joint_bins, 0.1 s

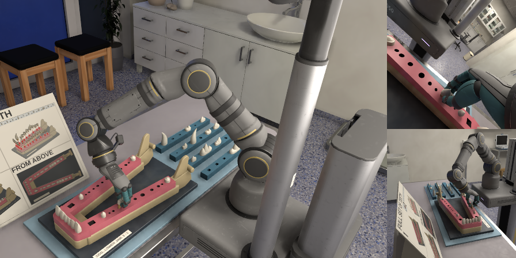R joints -18 37 22 91 13 81 -139, 321 258 906, 0 0 -100, -99 12 0, 9, tips 13 28 104, 20 49 106, 6 50 105. Torso joints 536. Base. Camera -247 708 1608, 51 -67 -54, -77 -64 7

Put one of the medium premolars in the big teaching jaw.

128 129 128 128 128 127 128 0 128 128 128 128 128 128 128 128 128 128 128 128 128
